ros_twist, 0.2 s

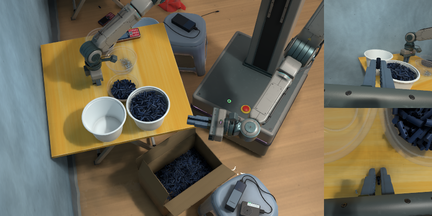R 532 -550 13, 0 -1 -100, 68 73 -1, 9. L 598 -52 221, 34 -94 0, -94 -34 0, 7. Camera 1253 252 1480, -44 -28 -85, -53 85 -1

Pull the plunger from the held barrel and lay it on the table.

right_twist: {linear: {x: 0.000, y: 0.000, z: 0.000}, angular: {x: 0.00, y: 0.00, z: 0.00}}
right_gripper: {position: 0.022}
left_twist: {linear: {x: 0.000, y: 0.000, z: 0.000}, angular: {x: 0.00, y: 0.00, z: 0.00}}
left_gripper: {position: 0.000}
